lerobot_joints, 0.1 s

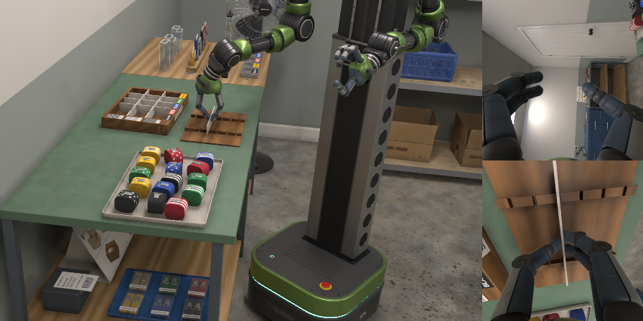R joints 5 -12 100 -27 -67 -125, 406 -281 42, -7 9 -99, -59 80 11, 0, tips 0 -7 144, 12 7 147, -12 7 146. L joints 3 -41 136 2 -35 -10, 441 221 349, 99 -6 16, 17 11 -98, 55, tips 0 37 135, 12 -35 135, -12 -36 136. Torso joints 817. Base. Camera 1850 1063 845, -69 -57 -44, -66 75 7
{"right_j1.pos": 4.8, "right_j2.pos": -12.0, "right_j3.pos": 99.6, "right_j4.pos": -26.9, "right_j5.pos": -66.5, "right_j6.pos": -124.6, "right_grip.pos": 0, "right_thumb_x.pos": 0.0, "right_thumb_y.pos": -7.1, "right_thumb_z.pos": 144.5, "right_index_x.pos": 11.5, "right_index_y.pos": 6.9, "right_index_z.pos": 146.8, "right_middle_x.pos": -11.5, "right_middle_y.pos": 7.0, "right_middle_z.pos": 146.2, "left_j1.pos": 2.7, "left_j2.pos": -40.7, "left_j3.pos": 135.6, "left_j4.pos": 1.6, "left_j5.pos": -35.3, "left_j6.pos": -9.6, "left_grip.pos": 44, "left_thumb_x.pos": 0.0, "left_thumb_y.pos": 36.9, "left_thumb_z.pos": 134.8, "left_index_x.pos": 11.5, "left_index_y.pos": -35.4, "left_index_z.pos": 135.5, "left_middle_x.pos": -11.5, "left_middle_y.pos": -35.9, "left_middle_z.pos": 135.6, "t1.pos": 817.1, "forward.pos": 0.0, "left.pos": 0.0, "turn_left.pos": 0.0}

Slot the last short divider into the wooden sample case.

{"right_j1.pos": 7.8, "right_j2.pos": -11.3, "right_j3.pos": 105.7, "right_j4.pos": -26.9, "right_j5.pos": -74.2, "right_j6.pos": -124.6, "right_grip.pos": 0, "right_thumb_x.pos": 0.0, "right_thumb_y.pos": 12.3, "right_thumb_z.pos": 133.7, "right_index_x.pos": 11.5, "right_index_y.pos": -11.0, "right_index_z.pos": 138.0, "right_middle_x.pos": -11.5, "right_middle_y.pos": -7.9, "right_middle_z.pos": 138.7, "left_j1.pos": 2.6, "left_j2.pos": -40.7, "left_j3.pos": 135.6, "left_j4.pos": 1.6, "left_j5.pos": -35.3, "left_j6.pos": -9.5, "left_grip.pos": 44, "left_thumb_x.pos": 0.0, "left_thumb_y.pos": 36.9, "left_thumb_z.pos": 134.4, "left_index_x.pos": 11.5, "left_index_y.pos": -35.7, "left_index_z.pos": 135.5, "left_middle_x.pos": -11.5, "left_middle_y.pos": -36.3, "left_middle_z.pos": 135.6, "t1.pos": 817.1, "forward.pos": 0.0, "left.pos": -0.1, "turn_left.pos": 0.0}
